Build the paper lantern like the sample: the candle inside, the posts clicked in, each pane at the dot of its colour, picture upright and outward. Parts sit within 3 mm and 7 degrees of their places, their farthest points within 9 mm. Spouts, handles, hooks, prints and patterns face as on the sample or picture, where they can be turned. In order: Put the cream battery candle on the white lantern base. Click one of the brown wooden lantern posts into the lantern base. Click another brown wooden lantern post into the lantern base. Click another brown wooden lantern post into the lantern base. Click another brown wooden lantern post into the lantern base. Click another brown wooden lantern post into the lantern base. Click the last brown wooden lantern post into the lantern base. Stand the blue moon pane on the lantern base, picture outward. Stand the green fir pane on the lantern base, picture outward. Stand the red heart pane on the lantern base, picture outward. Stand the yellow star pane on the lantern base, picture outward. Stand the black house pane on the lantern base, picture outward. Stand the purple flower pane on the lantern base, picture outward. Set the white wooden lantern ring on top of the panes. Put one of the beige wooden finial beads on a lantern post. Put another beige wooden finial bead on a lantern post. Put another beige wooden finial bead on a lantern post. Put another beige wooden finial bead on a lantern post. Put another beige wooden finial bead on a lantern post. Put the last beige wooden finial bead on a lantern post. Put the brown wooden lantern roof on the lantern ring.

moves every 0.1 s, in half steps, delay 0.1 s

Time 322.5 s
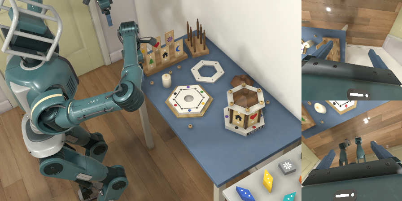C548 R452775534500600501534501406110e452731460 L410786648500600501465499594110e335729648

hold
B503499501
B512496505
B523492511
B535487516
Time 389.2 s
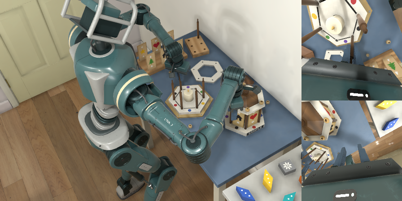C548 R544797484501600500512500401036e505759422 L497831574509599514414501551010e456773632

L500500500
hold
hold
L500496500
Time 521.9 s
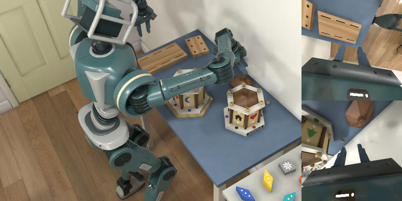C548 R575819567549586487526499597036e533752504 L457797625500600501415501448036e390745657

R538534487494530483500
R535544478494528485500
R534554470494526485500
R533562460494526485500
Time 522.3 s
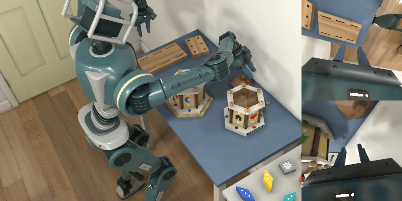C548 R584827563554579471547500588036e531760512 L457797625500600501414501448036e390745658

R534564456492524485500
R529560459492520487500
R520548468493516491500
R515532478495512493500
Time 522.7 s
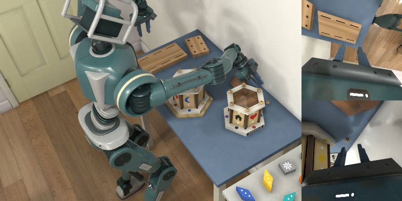C548 R590840554555572458560499580036e529769516 L457797625500600501415501448036e390745658

R507514491
hold
R500500500
R500500500
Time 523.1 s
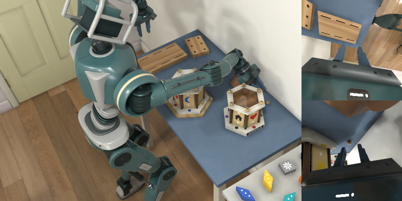C548 R592844551555569454565499576036e527773518 L457797625500600501415501448036e390745657

R500502498
R507508491
R515516480498498498500
R519522474498496498500
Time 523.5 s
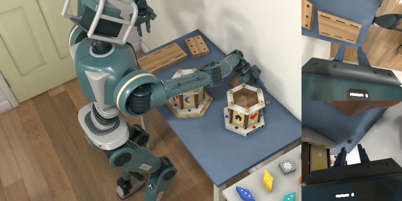C548 R593846549556569454564499577036e527774517 L457797625500600501415501448036e390745657

R520524472498496498500
R519522474
R516520482
R514520486
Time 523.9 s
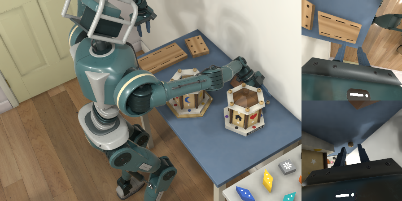C548 R597851544557568454563499578036e528778515 L457797625500600501415501448036e390745657

R509516489
R505508495
hold
hold
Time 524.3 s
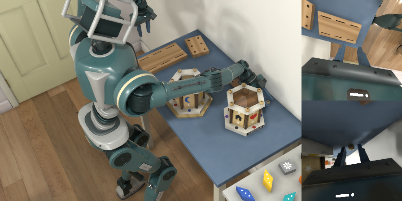C548 R599853542557568454563499578036e527779515 L457797625500600501415501448036e390745657

R500500500500500500472
hold
hold
hold
hold
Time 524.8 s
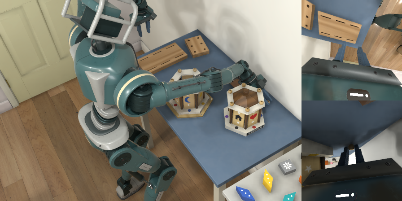C548 R599853542557568454563499578017e527779515 L457797625500600501415501448036e390745657

hold
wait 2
R493490509
R485478520
R478464530
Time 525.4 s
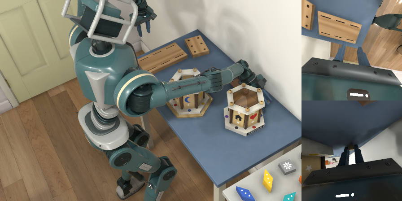C548 R597851544557568454563499578017e527778515 L457797625500600501415501448036e390745658

R471456535
R467450536500498500500
R465446538
R463440538500498500500
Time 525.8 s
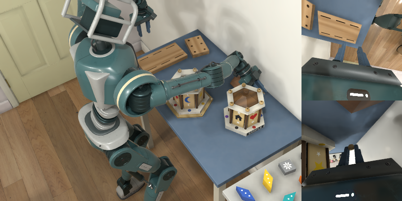C548 R592843550558568455562499578017e528772516 L457797625500600501415501448036e390745658

R461434537500496500500
R459426535500494500500
R457420535500492500500
R455416535500490500500
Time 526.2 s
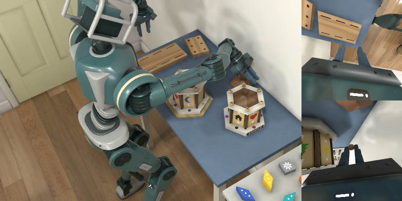C548 R582826560560568458559499581017e529759516 L457797625500600501415501448036e390745658

R452418532500490500500e495440505
R442428525498490500500e494446501
R429438517498490500500e495452495
R417456506500492500500e497462492
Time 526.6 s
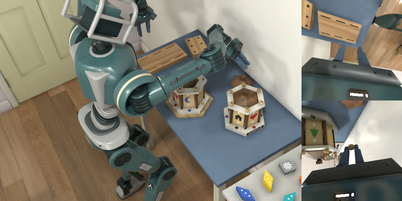C548 R570809566564567462552499586017e528747516 L457797625500600501415500448036e390745658

R408474493500492502500
R406498480500492502500
R406512474500494500500e494474497
R409522470500496500500e489472509
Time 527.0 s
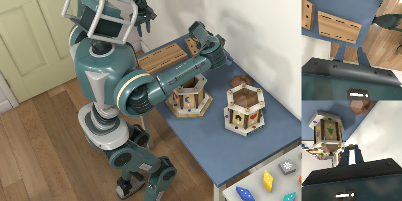C548 R550805564566568467546498589017e528741513 L457797625500600501415501448036e390745658

R409524468500496502500e486474514
R415524469500496502500e488484517
R427522473500496500500e490498519
R448518481
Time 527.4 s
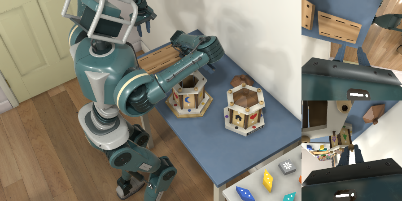C548 R533809559567568470542498591017e526738516 L457797625500600501415501448036e390745658

R465512488500498502500
R482506496
hold
hold
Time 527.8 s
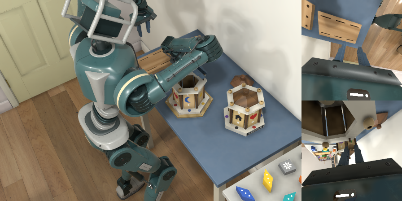C548 R524811556568568471541499591017e525738518 L457797625500600501415501448036e390745658

R500500500
hold
R500504498498500500500
R500506498
R500510500
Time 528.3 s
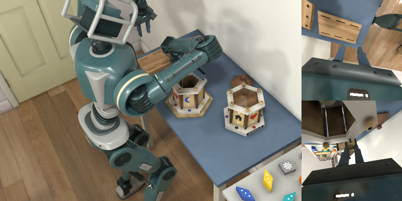C548 R524812556567568470541499591017e525739518 L457797625500600501415501448036e390745657

R500514500
R500518500
R500518500
R500518500
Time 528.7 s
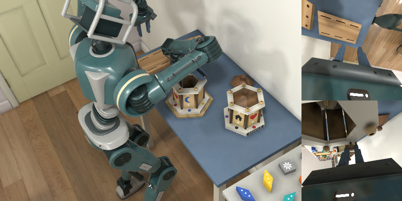C548 R524815556568567470541499591017e525740519 L457797625500600501415501448036e390745657

R500520498
hold
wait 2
R500506500
R500500500500500504519
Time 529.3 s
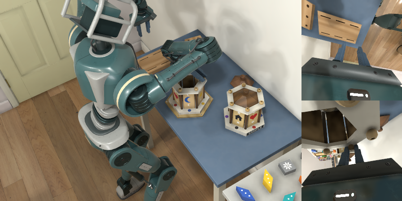C548 R524816556568567470541499591017e525742520 L457797625500600501415501448036e390745658

hold
hold
R500498500
R500496500
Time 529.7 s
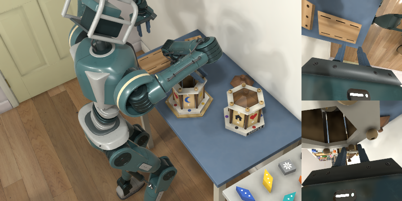C548 R524816556567568470541500591036e525742519 L457797625500600501415501448036e390745657

R500484500
R502468500
R506450501e487448490
R511444505502500502500e484436486
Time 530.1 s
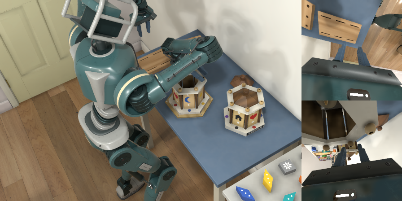C548 R525811556567568470541500591036e524736518 L457797625500600501415501448036e390745657

R523460513503498504500
R540486519503496506500
R557518525503494510500
R568540533504492513511
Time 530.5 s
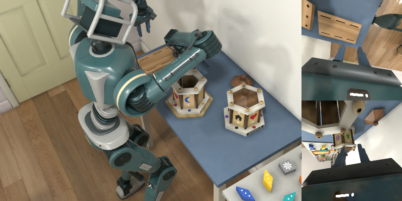C548 R531805559565571473539499592036e525732513 L457797625500600501414501448036e390745658

R574552535506490513500
R578556538506490515500
R580556538504490515500
R578556538504490515500
